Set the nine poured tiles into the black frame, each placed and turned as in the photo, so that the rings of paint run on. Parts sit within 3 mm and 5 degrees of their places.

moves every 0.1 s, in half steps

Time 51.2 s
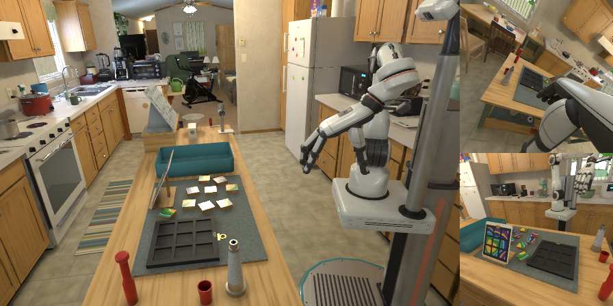C523 R574597439500600500402500518136t521485675i530648677m506649678r482650673l460647646e648533533

R501498502
B505500500
B516499500
B532498500
B546497500
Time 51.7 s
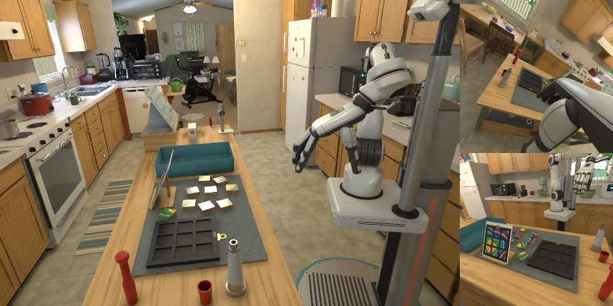C523 R566597441499600500402499518136t521484675i530648677m506649678r482650673l460647646e641533535

B554496500
B556496500
B553497500
B544497500
R501500502 B530498500
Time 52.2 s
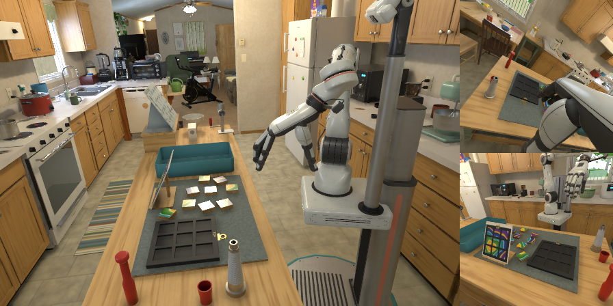C523 R538597448500600500402500518136t521484675i530648677m506649678r482650673l460647646e614533542

B515499500
hold
hold
hold
hold
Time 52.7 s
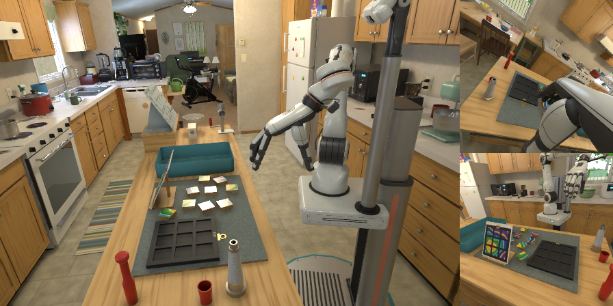C523 R537597448500600500402500518136t521484675i530648677m506649678r482650673l460647646e610533543

hold
Ri499500500m500496500
Ri497500500m500472496r500482502l500495503
Ri494500500m501433475r500445491l503462510
Ri493500499m503423441r502414454l509421491
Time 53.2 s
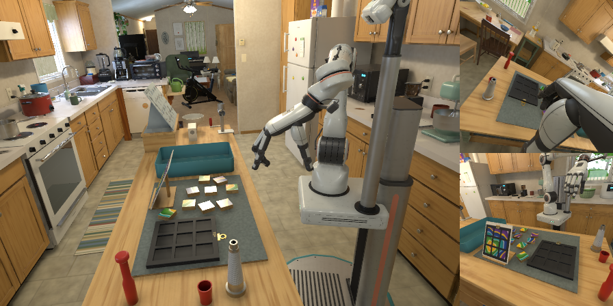C523 R536597448500600500402500518116t521484675i525648677m506596663r482607669l462621655e610533543

Rm503448437r504431429l510417449
Rm502482457r502471439l505452434
Rr501495472l500491455
Rm500500495l499503482
Rt500501500i500501500r501499494l501502493
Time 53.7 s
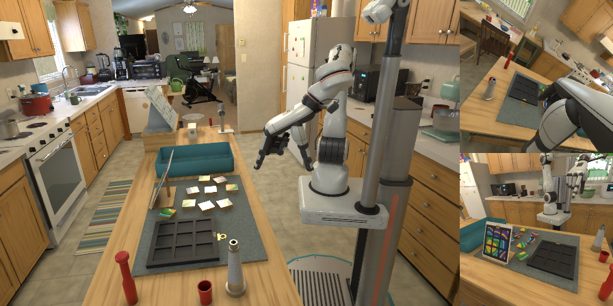C523 R536597448500600500402500518097t521484675i522643678m509562606r485556600l469556587e610533543

R488500513500508500500t500506501i500495500
R467502526500518500500t500511501i500490500l501500498
R441504542500528500500t500515501i500488500
R422508555498538501500t500513501i500489500
R408512564501548502500t499513500i499488500
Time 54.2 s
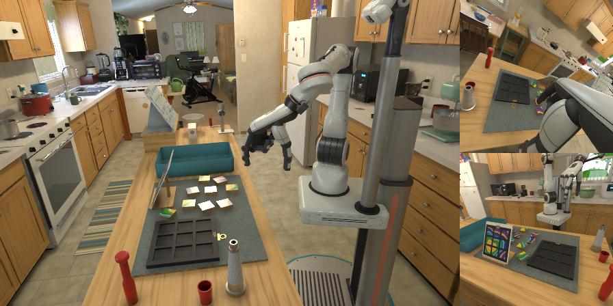C523 R522599458500600499409501542072t522502677i522628678m509562606r486557594l470556584e610532538

R399512569501552504500t499512500i499489500
R401514569501550504500t500510500i500489500
R400516571503552503500t500510500i500489500
R402518571503552503500t500510500i500495500
R403520568503550503500t500502500i500499500
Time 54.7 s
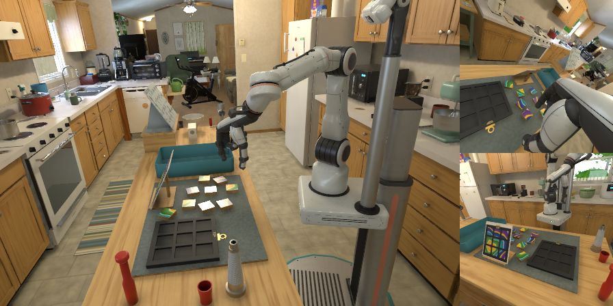C523 R496603476499600499439500579047t521519677i521613678m509562606r486557594l470556584e600531523

R405520567503548503500t501507499i501490499m500500498r500501498l500500499
R406520565503548503500t500501500i500498500m500499500r500501500l501500500
R408522564503548503500t500501500i500499500
R408524564503546503500t500501500m500500501l500500501
R410526563503544503500i500501500
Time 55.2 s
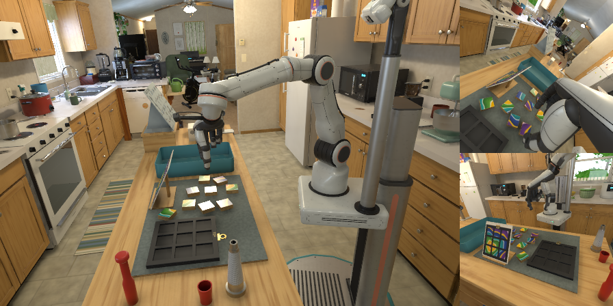C523 R470609494499600501479499598043t522521677i522610678m509561605r486557594l470556585e577536511

R414524562503544503500
R416526561501544504500
R416528561501544504500
R422526555503540501500
R428522549503536501500
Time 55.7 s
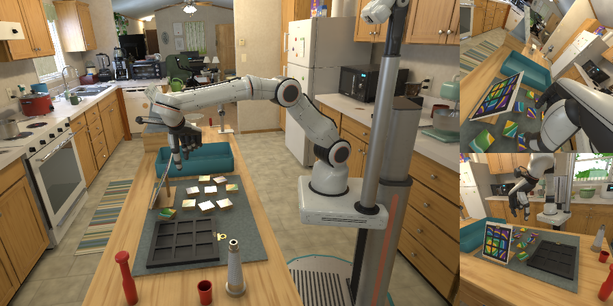C523 R447616510499600503520497598043t522522676i522610678m509562606r486557594l470556585e548553506

R447518538501526502500
R467512526501518502500
R484504514501510504500
R493500505
hold
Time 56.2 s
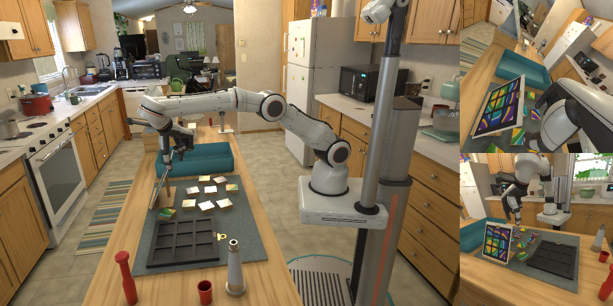C523 R440619515498600504532497595043t522522676i522610678m509562606r486557594l470556585e535565506

hold
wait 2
R503498503
R506496504
hold
R505496502
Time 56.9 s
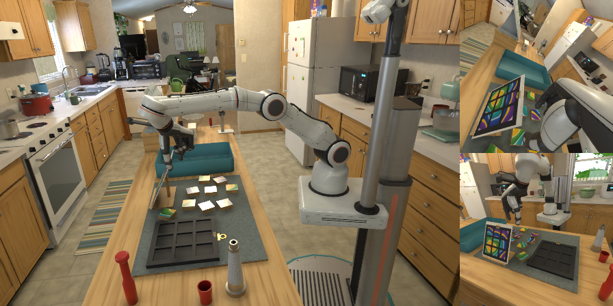C523 R441619515498600504531497595043t522522676i522610678m509562606r486557594l470556585e536564507

hold
hold
R512508511499498498500
R522520522499494498500
R530536536498486501500
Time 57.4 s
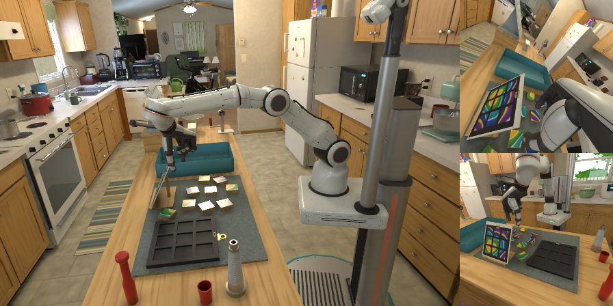C523 R443622518499600504528497596043t522522676i522610678m509562605r486557594l470556585e539561508

R534548543498480501500
R532562550497474499500
R528572556497468499500
R521580560497462499500
R516580558498460501500
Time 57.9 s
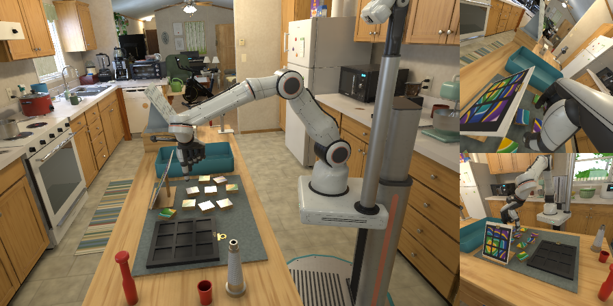C523 R450642532500600501498499600043t522522676i522610678m509562606r486557594l470556585e552548515

R511576555498460501500
R511566549498462501500
R509550539500470500500
R509534526500480500500
R505516515501490502500
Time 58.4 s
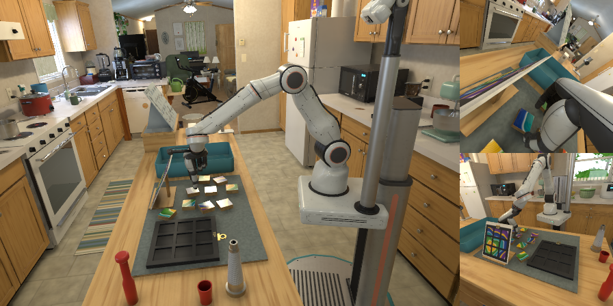C523 R452657542501600499471501596043t522522676i522610678m509562606r486558594l470556585e557544520

R503504509
R501498504
hold
hold
R496518499
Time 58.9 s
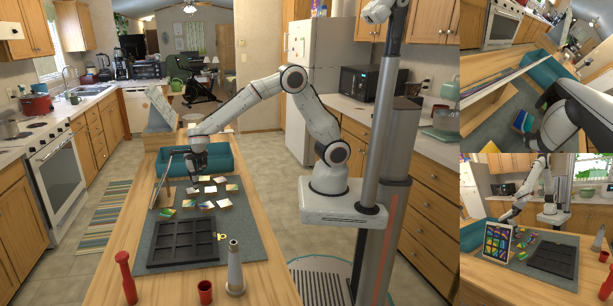C523 R452657542500600500471500596043t522522676i522610678m509562606r486557594l470556585e557544521

R490538497500498500500
R493550498
R496544499
R501534502
R503522501
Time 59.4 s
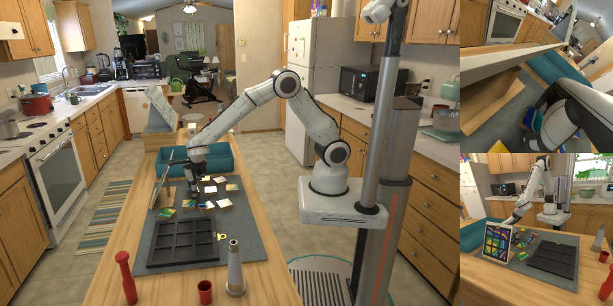C523 R450668542500600500470500595042t522522676i521610678m509562606r486557594l470556585e551548520

hold
Ri500501500
hold
Ri500501500
hold
R504498499i500501501
R505488496
R504488499
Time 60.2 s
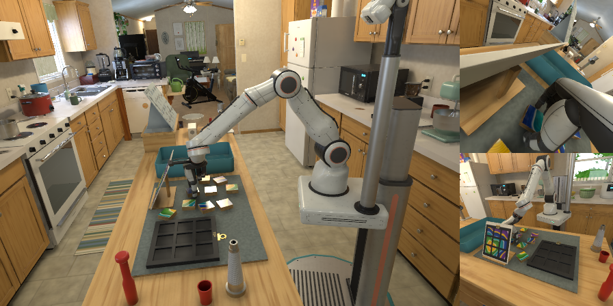C523 R450668541500600500470500595043t522522676i521611678m509562606r486557594l470556585e551547520

R503490501
R503496501
hold
Rt499504500i500496499
Rt499506500i500494499
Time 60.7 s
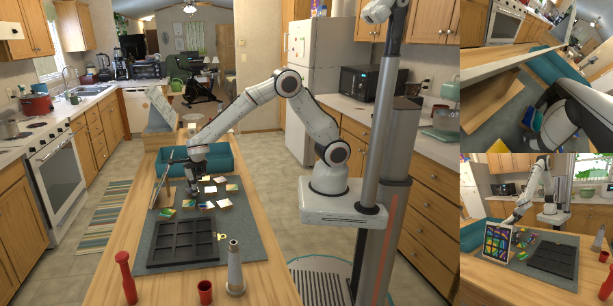C523 R450667541500600500470500595040t521524676i521609678m509562605r486557594l470556585e552547520

Rt500505500
Rt500504500i500496500
Rt500504500i500496500
Rt500504500i500496500
Rt500499500i500500501
Rt501503500i501496500m500500499r500500498l501500499
Rt501508499i501491499m500500495r499500496l501500496
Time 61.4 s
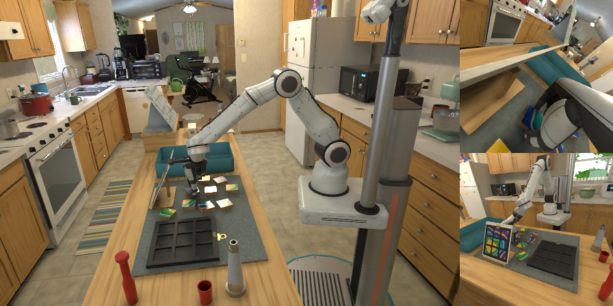C523 R450667541500600500470500595033t521529677i522605679m509562605r486557594l470556585e552547520

Rt501511498i501489498
Rm500500495r500500496l501501496
Rt501512498i501488498m500500496r500500496l501501496
Rm500500496r500500496
Rt500512498m500500496r500501496l500501497
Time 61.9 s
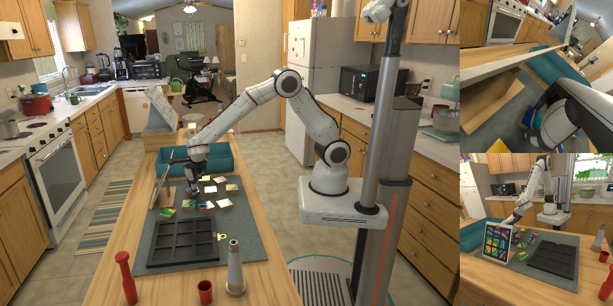C523 R450667541500600500470500595030t522531676i522603678m509562597r486557587l470557578e552547520

R503496501m500500496r500501496l500501497
R503484501m500500496r500501496l500501497
R502468499m500500496r500501496l500501497
R504456486500496500500
R506454470500490500500m500501497r499502498l500501498
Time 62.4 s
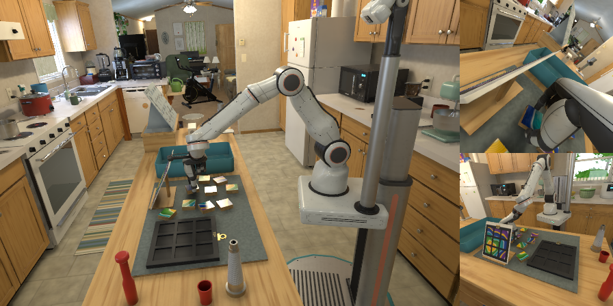C523 R450661540500600500469500595030t521531676i522603678m509562591r486559581l469559574e554545520

R511464441501478497500
R514478412501468497500
R512488390501460497500t501512498m500501499r500502499
R510490378501456497500
R508492372499452498500
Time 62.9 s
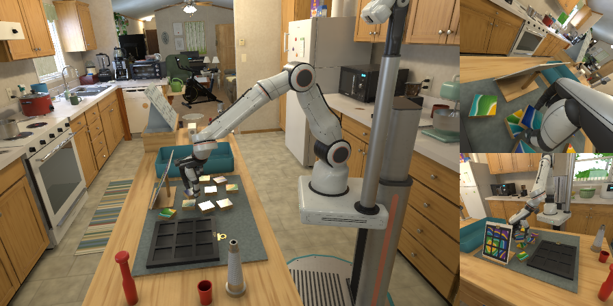C523 R453655515502600503442499581031t521531676i522603678m509564589r486561580l469559572e562541514

R507492370499450496500
R505492369499450496500
R502492366499448498500
R500494368499446498500
R499496369499446498500
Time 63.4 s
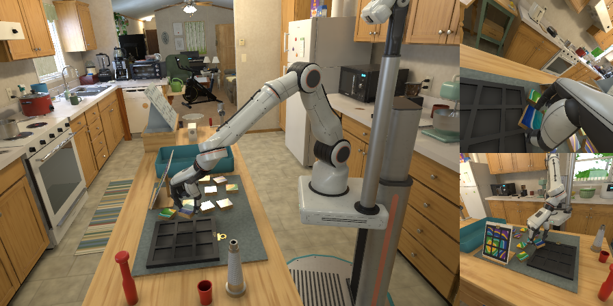C523 R453654479503600506411500545031t521531676i522603678m509564589r486561580l469559572e565541506

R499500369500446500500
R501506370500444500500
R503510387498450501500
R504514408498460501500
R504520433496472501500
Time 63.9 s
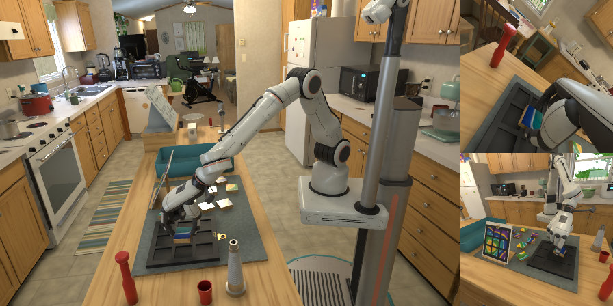C523 R453656448500599510400500500031t521531676i522603678m509564589r486561580l469559572e562545498

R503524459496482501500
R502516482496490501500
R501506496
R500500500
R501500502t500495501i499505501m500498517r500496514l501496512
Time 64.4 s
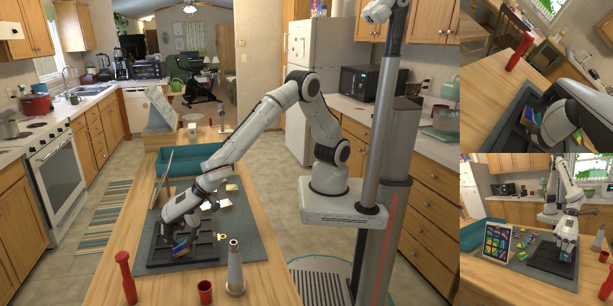C523 R453660441499600509400500490018t522539675i523592676m509564589r486561580l469559572e561547496

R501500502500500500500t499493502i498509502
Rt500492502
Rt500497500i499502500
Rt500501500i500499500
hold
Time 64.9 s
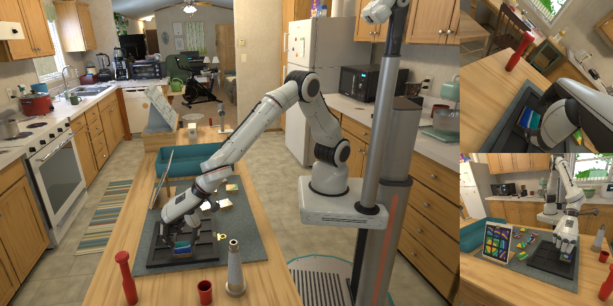C523 R453660441499600509400500490029t521532677i521601678m509561605r486557594l470555584e561547496

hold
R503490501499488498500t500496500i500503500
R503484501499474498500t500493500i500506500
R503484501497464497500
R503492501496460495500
